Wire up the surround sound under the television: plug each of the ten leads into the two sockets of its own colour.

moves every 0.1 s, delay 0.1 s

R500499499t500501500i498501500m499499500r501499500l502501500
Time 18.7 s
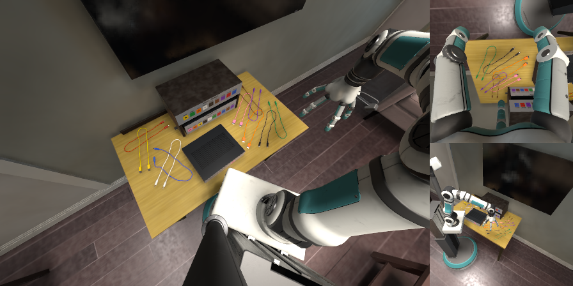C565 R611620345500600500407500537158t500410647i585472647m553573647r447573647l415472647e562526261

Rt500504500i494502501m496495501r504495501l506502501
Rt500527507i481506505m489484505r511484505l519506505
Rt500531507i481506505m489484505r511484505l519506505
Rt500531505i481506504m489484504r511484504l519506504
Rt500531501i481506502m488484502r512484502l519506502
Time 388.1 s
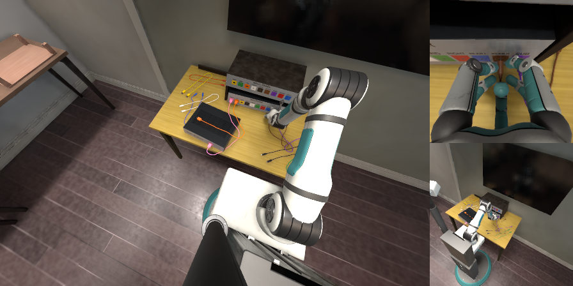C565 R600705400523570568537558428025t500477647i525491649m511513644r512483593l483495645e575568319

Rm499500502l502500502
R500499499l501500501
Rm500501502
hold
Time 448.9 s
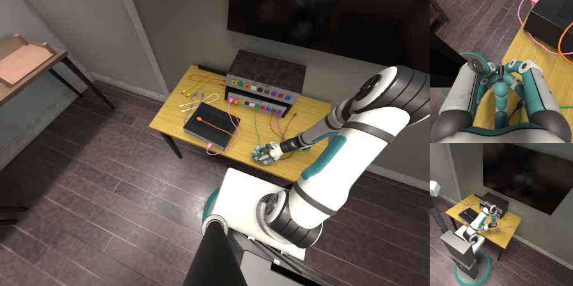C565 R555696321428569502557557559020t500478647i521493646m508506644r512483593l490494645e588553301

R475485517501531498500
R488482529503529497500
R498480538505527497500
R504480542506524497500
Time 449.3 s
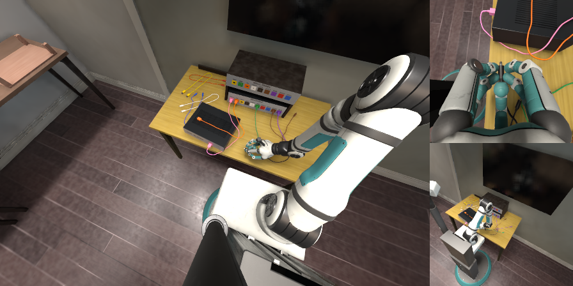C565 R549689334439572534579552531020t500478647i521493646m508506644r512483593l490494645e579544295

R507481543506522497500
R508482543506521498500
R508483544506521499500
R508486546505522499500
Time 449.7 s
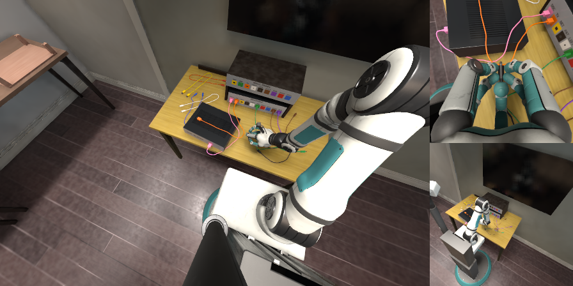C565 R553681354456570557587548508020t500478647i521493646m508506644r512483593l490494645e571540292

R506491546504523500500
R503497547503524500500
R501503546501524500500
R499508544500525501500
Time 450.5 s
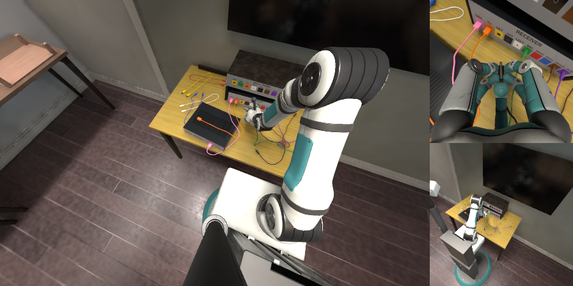C565 R555686392503568573570551449020t500478647i521493646m508506644r512483593l490494645e553549307

R496521541501525505500
R494526538501524507500
R494530534501521507500
R497528527501514505500
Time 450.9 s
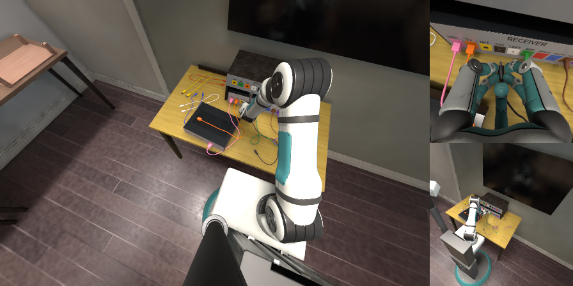C565 R553698409521569569543557430020t500478647i521493646m508506644r512483593l490495645e546564318

R500522519501507503500
R501511510
R501503503
hold
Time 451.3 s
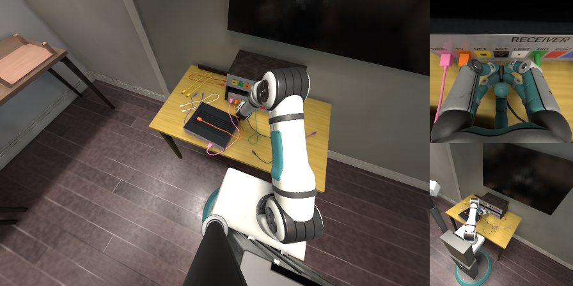C565 R553704414524570568537558427020t500478647i521493646m508506644r512483593l490495645e544571323

hold
hold
hold
hold
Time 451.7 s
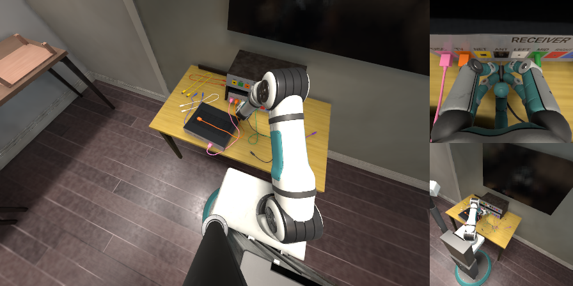C565 R553704414524569568537558428020t500478647i521493646m508506644r512483593l490495645e545571323

hold
hold
R501498498
hold
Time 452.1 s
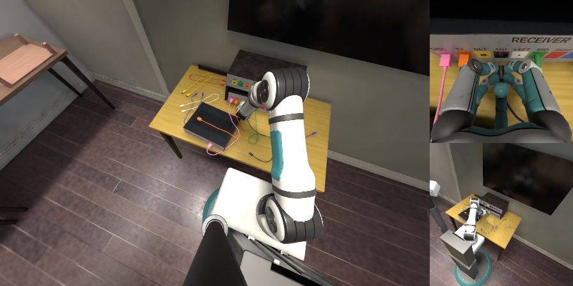C565 R554704414524569568537558428020t500478647i521493646m508506644r512483593l490495645e545571323

hold
hold
hold
hold
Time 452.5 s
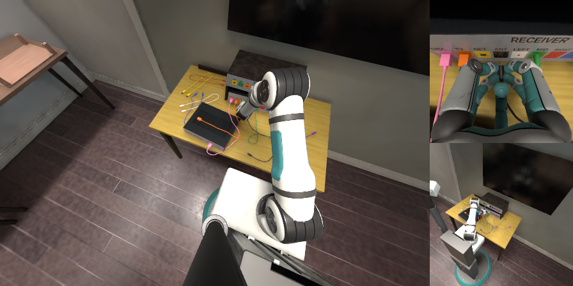C565 R554704414524569568537558428020t500478647i521493646m508506644r512483593l490495645e545571323

hold
hold
hold
hold
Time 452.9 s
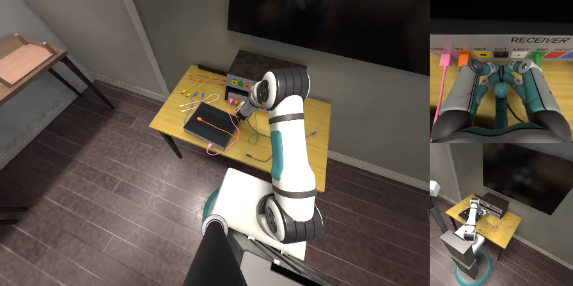C565 R554704414524569568537558428020t500478647i521493646m508506644r512483593l490495645e545571323

hold
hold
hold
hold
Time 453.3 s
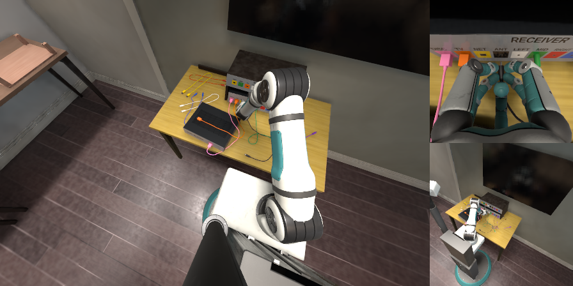C565 R554704414524569568537558428020t500478647i521493646m508506644r512483593l490495645e545571323

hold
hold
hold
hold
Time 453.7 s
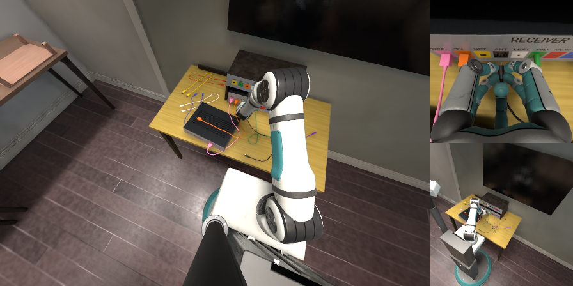C565 R554704414524569568537558428020t500478647i521493646m508506644r512483593l490495645e545571323

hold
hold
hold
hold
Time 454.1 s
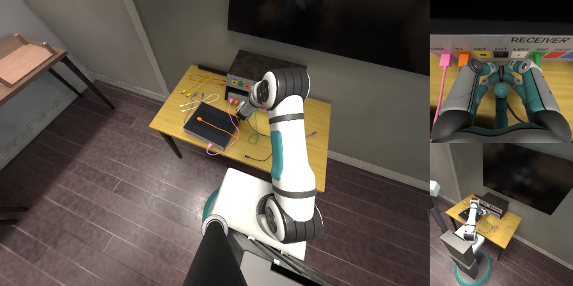C565 R554704414524569568537558428020t500478647i521493646m508506644r512483593l490495645e545571323

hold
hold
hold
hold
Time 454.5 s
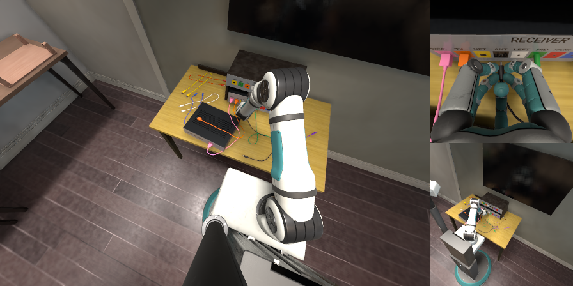C565 R554704414524569568537558428020t500478647i521493646m508506644r512483593l490495645e545571323

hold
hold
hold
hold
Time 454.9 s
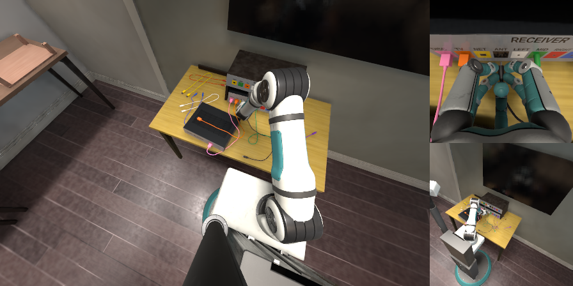C565 R554704414524569568537558428020t500478647i521493646m508506644r512483593l490495645e545571323

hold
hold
R503500506497503501500
R504501512494505502500
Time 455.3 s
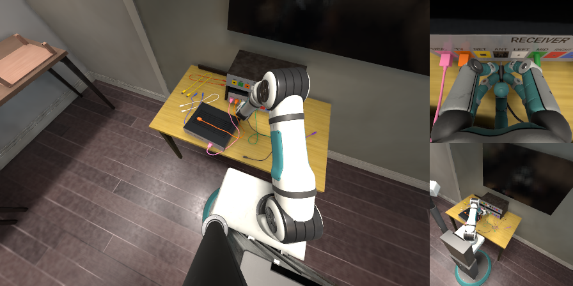C565 R554704415525571566535557426020t500478647i521493646m508506644r512483593l490495645e545571323

R503501510
R502499505499501501500
R503498503
R503498504
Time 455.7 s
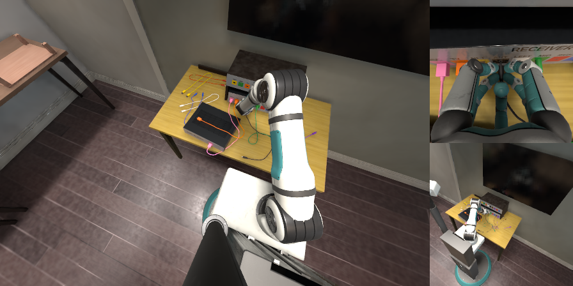C565 R555704419525574563532555423020t500478647i521493646m508506644r512483593l490495645e545573324

hold
hold
hold
hold
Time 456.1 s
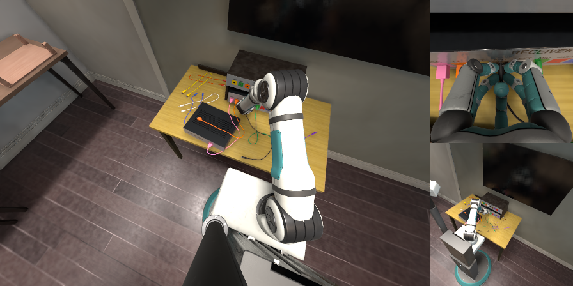C565 R555705419525574563532555423020t500478647i521493646m508507644r512483593l489496645e546573324

hold
hold
hold
hold
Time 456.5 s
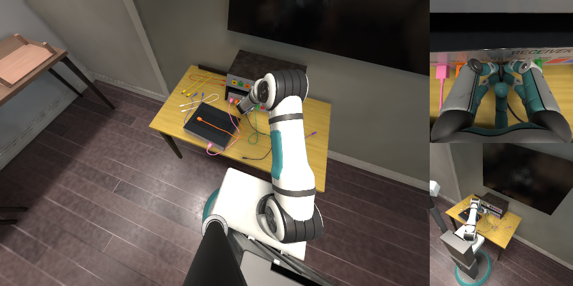C565 R555705419525574563532555423020t500478647i521493646m508507644r512483593l489496645e546573324

R502498502
R502498504
hold
hold
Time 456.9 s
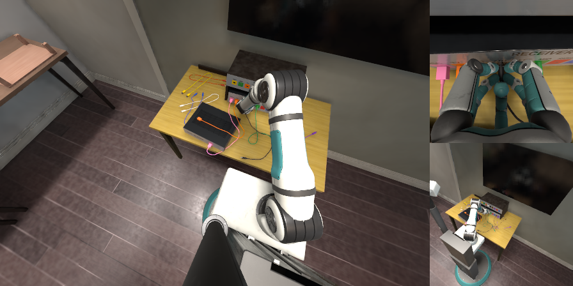C565 R555705420525574562532554423020t500478647i521493646m507508644r512483593l489497645e546573324

R502498502
hold
hold
R502499502
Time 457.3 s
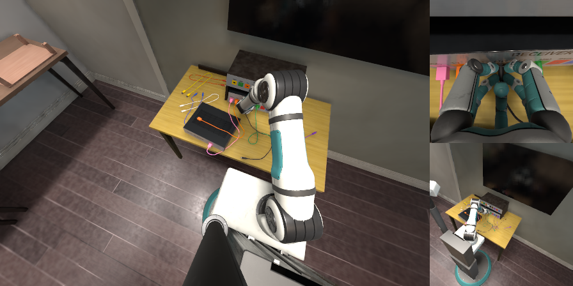C565 R555705420525574562532554423020t500478647i521493646m507508644r512483593l489497645e546573324

R502500503
R503499505
R504497506
R504497506
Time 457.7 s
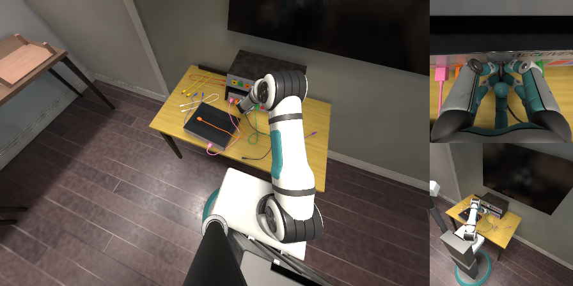C565 R556705421525574562532554422020t500479646i521493646m506509644r512483593l488498645e546574325

Rt500499500
R502498503
R502498502t500498500i501498501
R502498502t500498499
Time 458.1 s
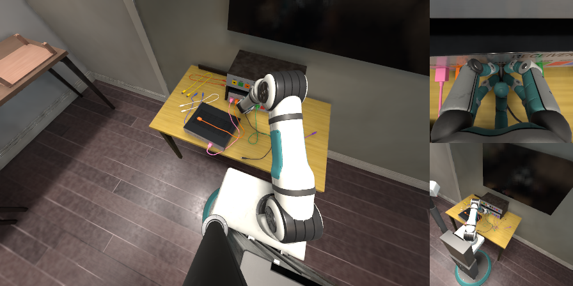C565 R556705421525574562532554422020t500479646i521493646m506509644r512483593l488498645e546574325

Ri501499500
Rt500500499
hold
Rt500500502i501500501
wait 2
Ri501500501
Rm501502498l498499498
Rm505506500l492498500
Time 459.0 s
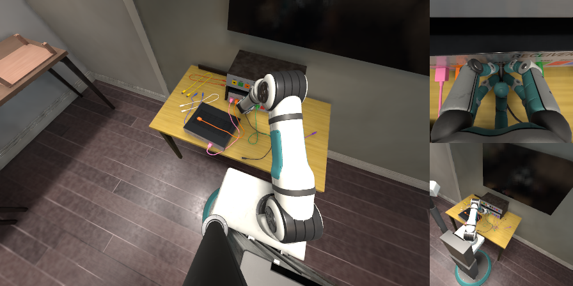C565 R556705421525574562532554423020t500479646i521493647m506509644r512483593l488498645e546574325

Rt500499500i502499501m505506500
Rt500498500i503497501m505506500l492497500
Rt500497500i504495501m503505500l497499500
Rt500496500i505493501m501502500l501500500
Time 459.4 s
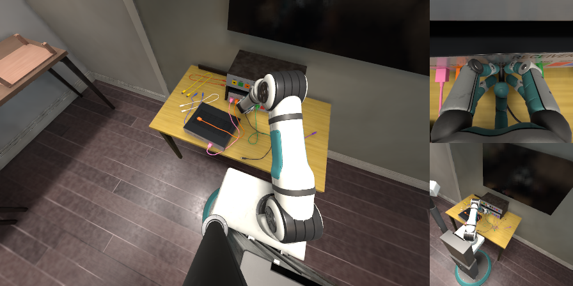C565 R556705421525574563532555423024t500480645i520495646m511515643r512483593l480496644e546574325

hold
hold
hold
R501497501500500500500
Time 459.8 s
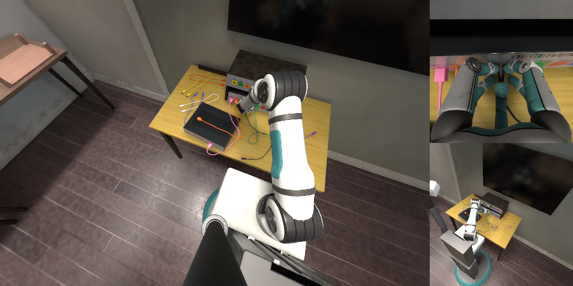C565 R556705421525574563532555423026t500478645i520493646m512516644r512483593l482496644e546574325

hold
hold
R499499493504498499500
R497500486506496498500t500500503i501501502m499499500
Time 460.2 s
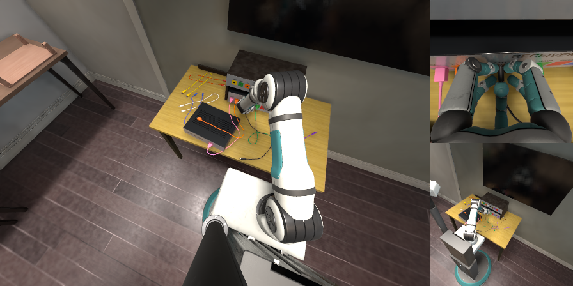C565 R556705421525573563532555423027t500477645i521492646m512516644r512483593l482496644e546574324

R497500488504496498500t500501502l501500500
R499499495i498504500m498498502l502499502
R500499498501500500500i498501499m498497502
hold
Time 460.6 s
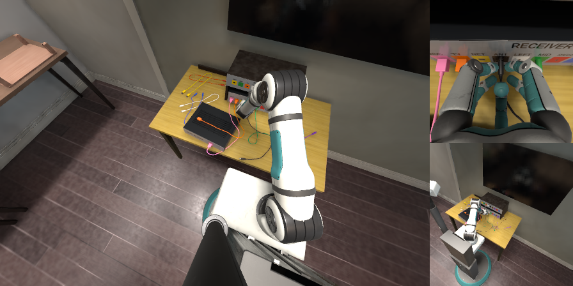C565 R555705417524570568537558427026t500478647i522493648m511515645r512483593l483495645e545573324

R500499499m499498501
Rl501500500
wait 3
Rm494492497l510503497
Rm491488493l514504493
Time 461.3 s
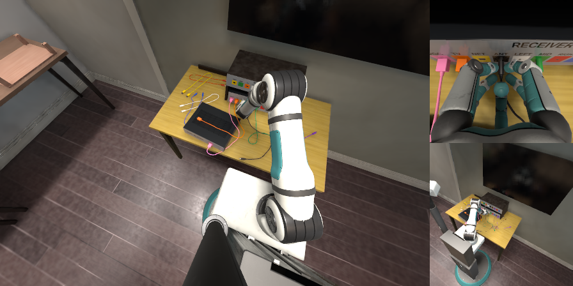C565 R554705417524569568536558427024t500478647i521493647m510513646r512483593l484495646e545573324

Rm491488492l514504492
Rm491488491l514504491
Rm490488489l514505490
Rl514506489
